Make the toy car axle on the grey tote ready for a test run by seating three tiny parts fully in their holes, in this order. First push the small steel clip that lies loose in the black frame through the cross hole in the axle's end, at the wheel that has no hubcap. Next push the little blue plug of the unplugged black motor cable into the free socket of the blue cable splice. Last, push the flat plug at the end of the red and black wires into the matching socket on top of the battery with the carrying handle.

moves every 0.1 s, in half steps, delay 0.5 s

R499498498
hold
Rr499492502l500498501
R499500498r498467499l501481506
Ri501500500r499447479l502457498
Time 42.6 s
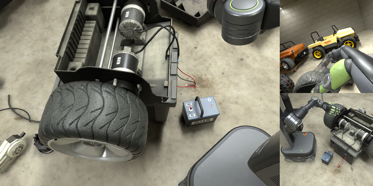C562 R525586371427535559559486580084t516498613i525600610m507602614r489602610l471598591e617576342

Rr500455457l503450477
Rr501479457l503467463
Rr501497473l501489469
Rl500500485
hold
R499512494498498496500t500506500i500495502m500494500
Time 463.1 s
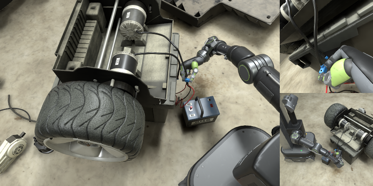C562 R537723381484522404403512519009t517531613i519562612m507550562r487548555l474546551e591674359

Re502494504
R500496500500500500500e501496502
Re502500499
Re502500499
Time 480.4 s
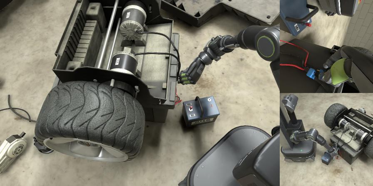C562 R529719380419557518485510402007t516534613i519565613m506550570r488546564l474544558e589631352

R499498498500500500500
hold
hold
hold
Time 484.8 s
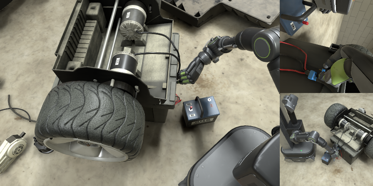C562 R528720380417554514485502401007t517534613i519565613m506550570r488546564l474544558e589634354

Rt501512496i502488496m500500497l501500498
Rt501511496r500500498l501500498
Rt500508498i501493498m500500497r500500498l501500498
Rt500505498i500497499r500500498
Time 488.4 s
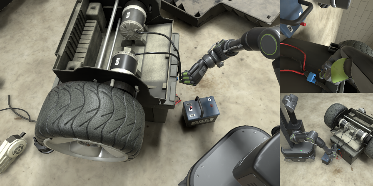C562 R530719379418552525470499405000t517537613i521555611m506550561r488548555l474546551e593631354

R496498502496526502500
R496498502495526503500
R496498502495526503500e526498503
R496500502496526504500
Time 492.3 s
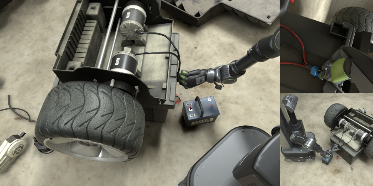C562 R527720382428534561432480430000t515537614i521554610m506550561r488548555l474546551e606637359

Rt506527489
R497498499500500500500
hold
hold
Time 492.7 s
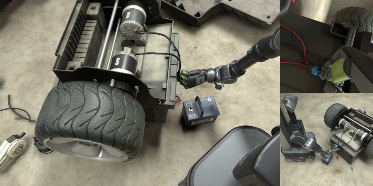C562 R527721382428534561432480430000t514538614i521550609m506550561r488548555l474546551e606637359

hold
hold
R498498496
hold
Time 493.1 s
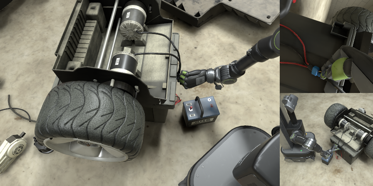C562 R527721382428534561431480430000t513539614i521551609m506550561r488548555l474546551e606638359

R498498496
hold
hold
hold
R501496497
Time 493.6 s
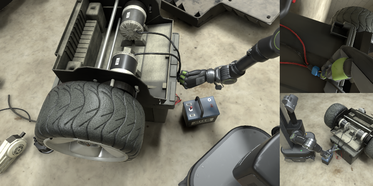C562 R527721382428534561431480430000t513539614i521551609m506550561r488548555l474546551e606638359

R504496496
R506494495
R506494495t505520493i502488494
Rt504513496i501492497l500500499
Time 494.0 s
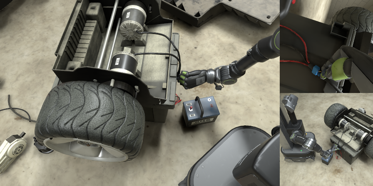C562 R527721382428534561431480430000t513539614i521551609m506550561r488548555l474546551e606638359

hold
hold
hold
hold
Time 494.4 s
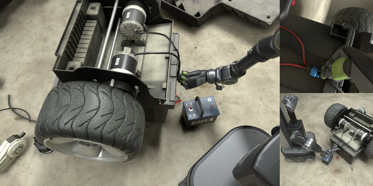C562 R528720381428534561431480430000t513540613i521551609m506550561r488548555l474546551e606637359

R501496497502494499500t502511497i501493497
R501496497503488496500l500500501
R502494495503482492500t502510497i501494498
R502496495502478490500i501495498m500500501r500500501
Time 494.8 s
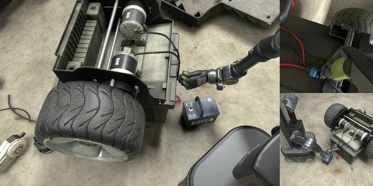C562 R529720381428534561431480430000t514541613i521552610m506550561r488548555l474546550e607637359

R500496496504476489500t503510497l500499501
R499498494504474489500m500500502r500499502
R499498494504474491500l500499501
R497498495504476491500m500500502r500499502l500500502
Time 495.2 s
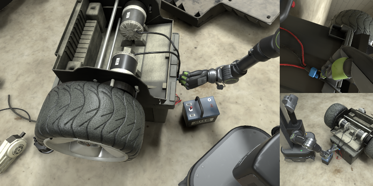C562 R529720380425535557435481426000t514540614i521551609m506550561r488548555l474546551e605635358

R497498495504476489500
R495500494504476489500m500500502
R494500496503478492500
R494502496502484495500
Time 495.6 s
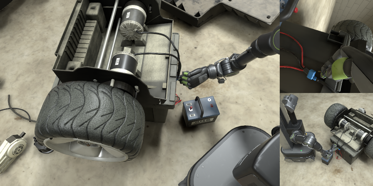C562 R529719379419539545447487416000t514541613i521550609m506550563r488548556l474545552e601633357

R495500498501490497500
R495498498501496497500
Rr500500501
hold
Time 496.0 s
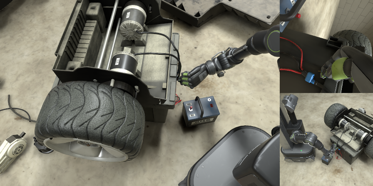C562 R529719378416543532461493408000t514541614i521550609m506550565r488547558l474545553e596633356

hold
hold
hold
hold
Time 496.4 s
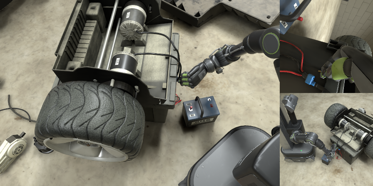C562 R529720377415545527466494406000t515541614i521550609m506550565r488547558l474545553e595633355

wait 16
R500498500500500500500
hold
hold
hold
R500498500
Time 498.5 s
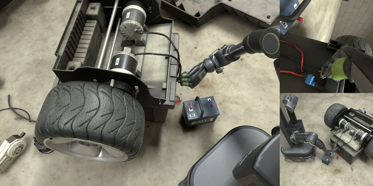C562 R529720377415546527466494406000t515541614i521550609m506550565r488547559l474545554e595633355

hold
hold
hold
Rt503509497
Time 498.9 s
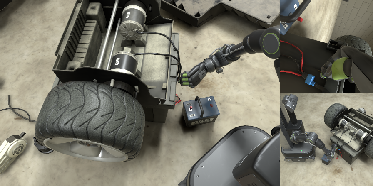C562 R529720377415546527467494406000t514541614i521550609m506550565r488547559l474545554e595633355

Rt502507498i500500499m500500501l501499501
Rt501500499i499508502m500500503r500500502l501499503
Rt501494500i498515503m500500505r500499504l500499504
Rt501493500i498517504r500500502l500500501
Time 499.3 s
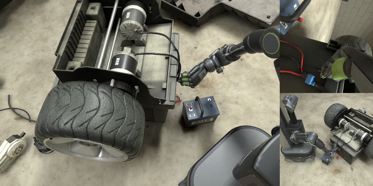C562 R529720377415546527466494406000t514541614i521550609m506550565r488547559l474545554e595633355

Rr500500503l500500502
Ri499509501
Ri499503500
Rt501500500
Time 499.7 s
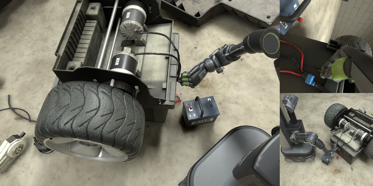C562 R529720377415546527466494406000t515540613i521554610m506550568r488547561l474544556e595633355

Ri499501500
hold
hold
hold
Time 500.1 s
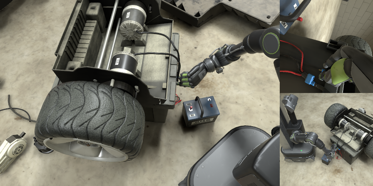C562 R529720377415546527466494406007t515534613i519565613m506550570r488546564l474544558e595633355

R497498499
R493498499
R490498498501500502500
R490498498
R490496498
R500498500i499504501
Ri499505501
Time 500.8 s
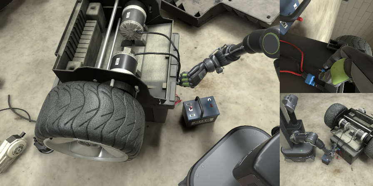C562 R528720377415546527466494406007t516534613i519564613m506550570r488547564l474544558e595633355

Ri499506501
hold
Ri499505501
hold
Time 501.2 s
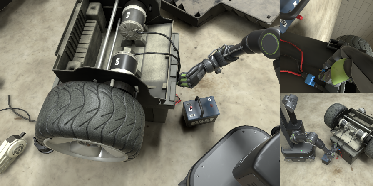C562 R527720377415545527467494406006t516534613i519563612m506550570r488547564l474544558e594633355

R499496498t500501500i499502500
Rt500505500i500496499
Ri501495499
R497498499t500505500i501494499
Rt500504500i500498500
Rt501506498i501496499r500500499
Rt501511496i501493498m500500498r500500498l500500498
Rt502513495i502490497m500500497
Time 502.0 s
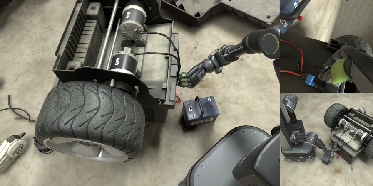C562 R528720377415545527467494406003t516536613i519561612m506550570r488547564l474544558e594633355

Rt502513495r500500498
Rt503515495i502489496m500500497r500500498l501500498
Rr500500498
Rm500500497r500500498l500500498
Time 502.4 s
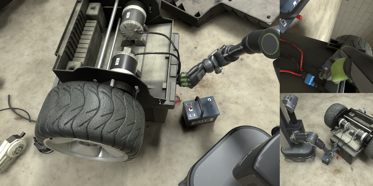C562 R527720377415545528466494406000t516538614i520558611m506550570r488547563l474544558e594633355

Rr500500498l500500498
R503498501500506504500i500489496m500500498r500500498
R505500502500510509500m500500498r500500498l500500498
R506500504499516512500t504515495m500500498r500500498
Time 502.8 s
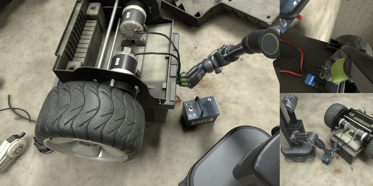C562 R527720377415545528466494406000t515539613i521557611m506550567r488547561l475544555e594633355

R506500504500518513500
R506500504499520516500i502490496m500500498r500500498l500501499
R506500504499520516500
R504500504499520516500
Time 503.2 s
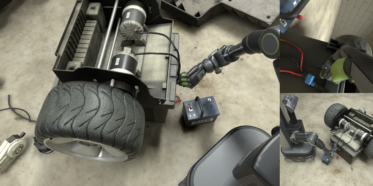C562 R528720377415544529465494406000t515539613i521557611m506550564r488547559l475544553e595633355

R503500505501520515500t505516494i501493497r500501499
R503500505499520516500
R500500504498518514500
R498502505500516513500
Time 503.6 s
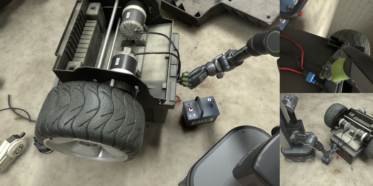C562 R529720378415536538455489411000t515538614i520556611m506550562r488547557l475544552e600635357

R496500506501514511500
R496500506
R496498506
R497500504
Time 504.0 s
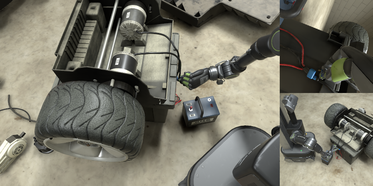C562 R530720380418526551444482419000t516537614i521554610m506550561r488547555l474545551e606640360

hold
Rt505518494i500494498
hold
hold
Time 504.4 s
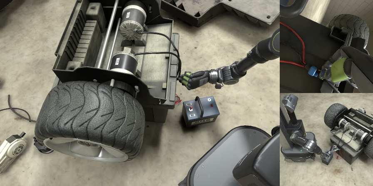C562 R529720382421522558439479424000t516537614i521554610m506550561r488547555l474545551e607642361

hold
R498498501
R496498502
R495500503
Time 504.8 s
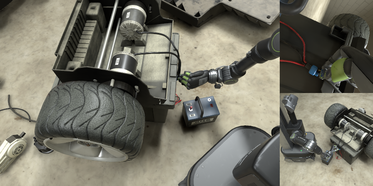C562 R529720382421522557439479424000t516538614i520555611m506550561r488547555l474545551e606642361

R494500501
R494498501t501516495i502487496
R496498500
R496498502
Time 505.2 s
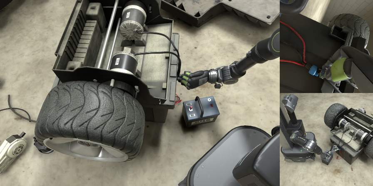C562 R529720382421522557439479424000t516539614i520557611m506550561r488547555l474545551e606642361

hold
hold
hold
R501496497
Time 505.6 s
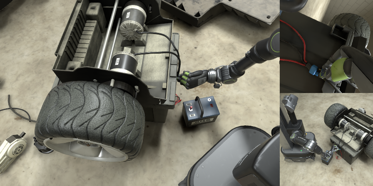C562 R528720382421522557439479424000t515538614i520556611m506550561r488547555l474545551e606643361

R505494497
R507494496498500501500
R510494497497502499500
R508496498491504496500t503511497i501494498m500500501
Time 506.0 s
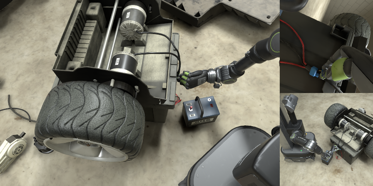C562 R528721383421522557439479424000t514538614i520555610m506550561r488547555l474545551e606643361

R504496500487504493500t504510497i501495498m500500502r500500501l500500501
R501496502483506493500
R499496503482506491500m500500503r500500502l500500502
R499496503482506491500
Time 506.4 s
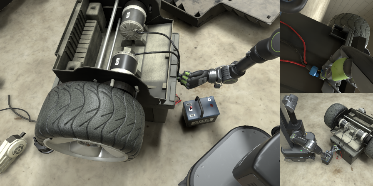C562 R529720382421522557439478424000t513539614i520555610m506550561r488547555l474545551e607642361

R499496503484506490500
R500498504485506492500
R499498503488504495500
R498498501492502497500t503510497i501493498r500499501
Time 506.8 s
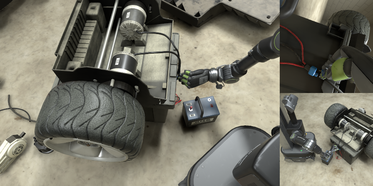C562 R530720382424531558435474429000t514539614i520556611m506550563r488547556l474545552e607639360

hold
R500498500
hold
hold
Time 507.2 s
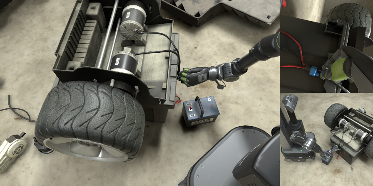C562 R530720383428541557431471434000t514539614i520556611m506550565r488547557l474545553e607636359

R502498495504494498500
R503498492504488496500e501494497
R505498488507480492500
R506498486506476490500
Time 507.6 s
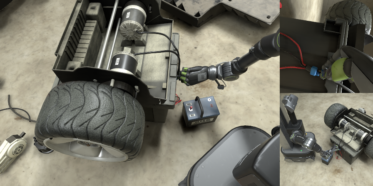C562 R529720383429544556430469435000t514539614i521555611m506550565r488547558l474545553e607636358

R506498481508474489500
R503498479508474489500
R502500472507476492500
R497500468507478492500
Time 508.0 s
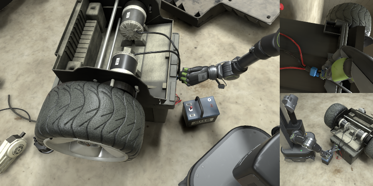C562 R530719382427544553433472431000t514538614i521555611m506550565r488547558l474545553e607635358

R495500464507478492500
R493498463506478490500
R491500464505482493500
R488502468503488496500t502512496i501492497
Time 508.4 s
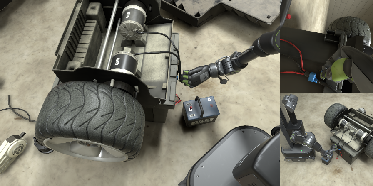C562 R531719378422547542445480419000t514538614i521555611m506550565r488547558l474545553e603632356

R488502472501494497500t502514496m500500499r500501499
R488502477t502515495i501490496l500500499
R491500487t503516495i502489496m500500498r500501498
hold
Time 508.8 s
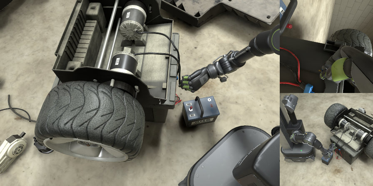C562 R530720372419549533455486412000t514538614i521555611m506550565r488547558l474545553e599630355

hold
Rm500500498r500500499l500500499
hold
Rt502508498i500496499m500500499
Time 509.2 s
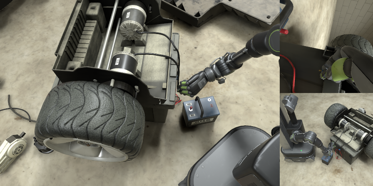C562 R527720366419551529460488409000t513539614i520556611m506550564r488547558l474545553e597629353

Rt500499500i500502500m500500502r500500501l500500501
Rt501492501i498511503m500500505r500498503l500500502
Rt502489500i498515503m500500505r500499505l500499503
Rt503492500m500500505l500498503
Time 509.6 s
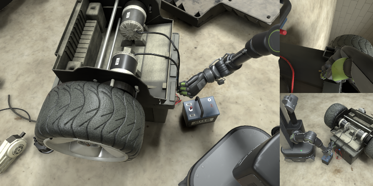C562 R527720365419551529460488409000t513539614i521554610m506550562r488548556l474545552e597629353

Rt502497500m500500504r500500504l500499504
Rt501501500m500500504r500500503
hold
hold
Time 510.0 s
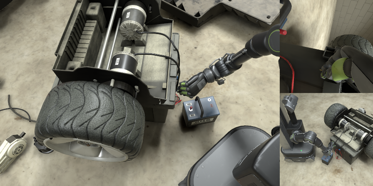C562 R527720365419551529460488409000t514538614i520556611m506550565r488546558l474545553e597629353

Rl500500501
hold
hold
hold
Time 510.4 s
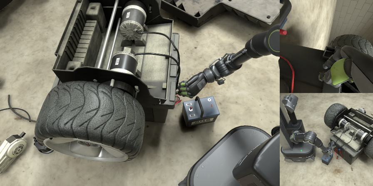C562 R527720365419551529460488409007t516534613i519563612m506550570r488546563l474544557e597629353

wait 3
R500498500499500503500
R501500502498500505500
R500500504496498509500
R500502504493498513500
R498500505493498513500
R498500505495500512500
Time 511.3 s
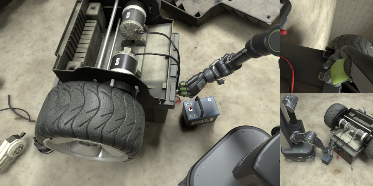C562 R527720365419550529460488409006t516534613i519563612m506550571r488546563l474544558e597629354

R496500504497500508500
R492500502
R489500501
R490498498
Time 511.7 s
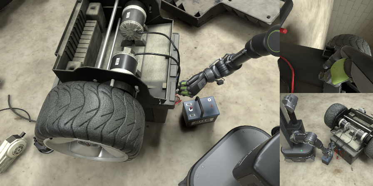C562 R527721366415546527462482409006t516534613i519563612m506550571r488546563l474544558e598633356

R491496496
R495494494
R498494492
R500496491
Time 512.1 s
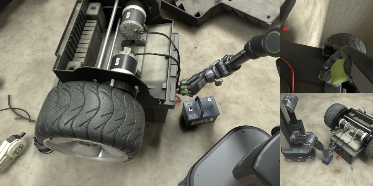C562 R526721367413542526463479410006t516534613i519563612m506550571r488546563l474544558e598635357

hold
hold
hold
R499498498
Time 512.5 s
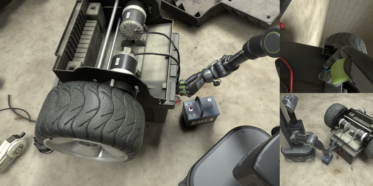C562 R524720366413543526463479410006t516534613i519563612m506550571r488546563l474544558e597635357

R499494498
R499492498
R501492497
R501494497
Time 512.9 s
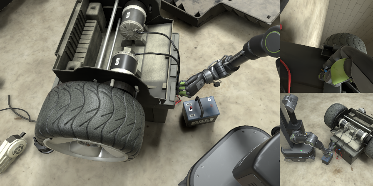C562 R524720366413543526463479410006t516534613i519563612m506550571r488546563l474544558e597634357

R499494498
R499494498
hold
hold
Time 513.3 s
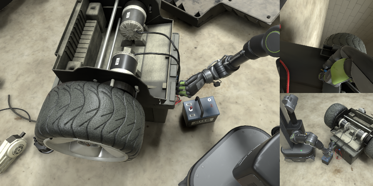C562 R524719365413543526463479410006t516534613i519563612m506550571r488546563l474544558e598634356

hold
hold
hold
R500500496
